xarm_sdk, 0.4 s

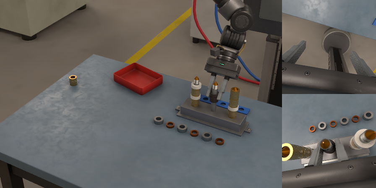R 549 -129 956, 64 -3 -77, -4 -100 0, 29. L 347 215 1117, 0 0 -100, 0 -100 0, 110. Base. Camera 1846 272 1851, -74 -39 -55, -46 89 -1
right.set_servo_cartesian([548.5, -129.4, 956.2, -179.9, -39.7, -2.4])
right.set_gripper_position(223)
left.set_servo_cartesian([347.3, 215.0, 1117.0, -179.9, 0.1, 0.1])
left.set_gripper_position(850)
base.move(0.0, 0.0, 0.0)

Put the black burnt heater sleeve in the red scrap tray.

right.set_servo_cartesian([546.8, -128.9, 1034.8, -180.0, -40.1, -2.4])
right.set_gripper_position(162)
left.set_servo_cartesian([346.3, 215.2, 1117.2, -180.0, 0.0, 0.1])
